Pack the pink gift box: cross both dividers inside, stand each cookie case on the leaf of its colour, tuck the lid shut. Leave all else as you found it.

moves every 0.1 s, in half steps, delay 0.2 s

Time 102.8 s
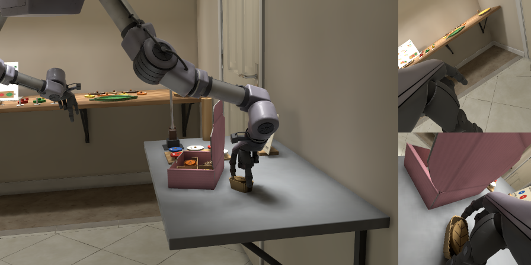C513 R528611582499600502468498595053t515499625i524590626m505543570r489540562l473538556e471522548 L358592757509598516512515402055t515501625i525406626m505456574r489460566l473462559e302521670

R503458500
R500448500
R499448499
R499458501
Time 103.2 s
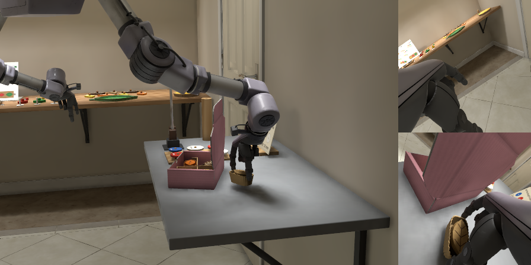C513 R528603582499600501468498595052t515499624i524590626m505543569r488541561l473539555e470520541 L358592757509598516512515402055t515501625i525406626m505456574r489460566l473462559e302521670

R501476501
R500492500
hold
hold
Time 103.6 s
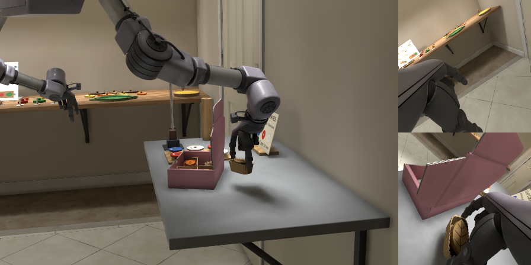C513 R528597582499600502468498595052t515499624i524590626m505543569r488541561l473539555e469518536 L358592757509598516512515402055t515501625i525406626m505456574r489460566l473462559e302521670

R506488525501502496500
R510474554505504491500
R513460582508506488500
R514452596510510484500
